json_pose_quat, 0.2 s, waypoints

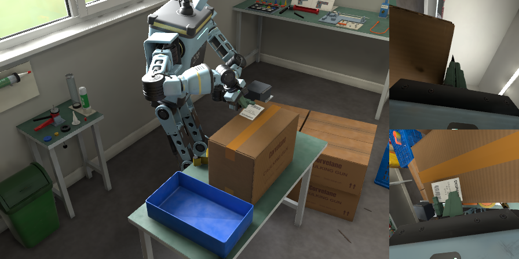R 423 -331 374, 37 32 -87, -29 -85 -43, 0. L 439 -207 311, 95 -30 0, 0 0 100, 0. Base. Camera 728 -1813 1293, -29 77 -57, 94 33 -3
{"right": {"position": [0.423, -0.331, 0.374], "rotation": [0.198, -0.950, 0.182, -0.156], "gripper": 0.000}, "left": {"position": [0.439, -0.207, 0.311], "rotation": [0.572, 0.570, 0.417, 0.417], "gripper": 0.000}, "base": [0.000, 0.000, 0.000]}

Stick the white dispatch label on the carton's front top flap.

{"right": {"position": [0.428, -0.304, 0.337], "rotation": [0.198, -0.951, 0.181, -0.154]}, "left": {"position": [0.439, -0.207, 0.312], "gripper": 0.001}, "base": [0.000, 0.001, 0.001]}
